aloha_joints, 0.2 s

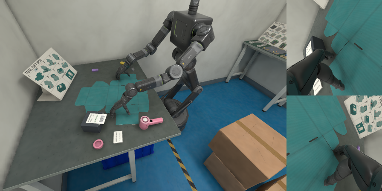R joints 34 5 -40 73 -4 -80 33, 533 -108 820, -13 -26 -96, 99 -4 -12, 96, tips 15 -12 123, 21 107 123, 4 106 125, -13 107 121, -28 104 102. L joints 52 20 -34 34 36 -47 -23, 649 340 820, -3 29 -96, -94 33 12, 96, tips 15 12 123, 21 -106 124, 4 -106 125, -12 -107 122, -28 -104 102. Torso joints 391. Base. Camera 701 958 1569, -24 -69 -68, -95 32 2
[0.906, 0.349, -0.599, 0.601, 0.624, -0.819, -0.398, 1.00, 0.015, 0.012, 0.123, 0.021, -0.106, 0.124, 0.004, -0.106, 0.125, -0.012, -0.107, 0.122, -0.028, -0.104, 0.102, 0.590, 0.094, -0.704, 1.267, -0.067, -1.398, 0.582, 1.00, 0.015, -0.012, 0.123, 0.021, 0.107, 0.123, 0.004, 0.106, 0.125, -0.013, 0.107, 0.121, -0.028, 0.104, 0.102, 0.391, 0.000, 0.000, 0.000]

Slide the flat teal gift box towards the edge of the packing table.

[0.892, 0.356, -0.602, 0.633, 0.614, -0.835, -0.378, 1.00, 0.015, 0.012, 0.123, 0.023, -0.107, 0.124, 0.004, -0.106, 0.125, -0.013, -0.107, 0.122, -0.028, -0.104, 0.102, 0.592, 0.087, -0.706, 1.260, -0.062, -1.407, 0.579, 1.00, 0.015, -0.012, 0.124, 0.023, 0.105, 0.124, 0.004, 0.107, 0.126, -0.012, 0.106, 0.122, -0.028, 0.105, 0.103, 0.391, 0.000, 0.000, 0.000]
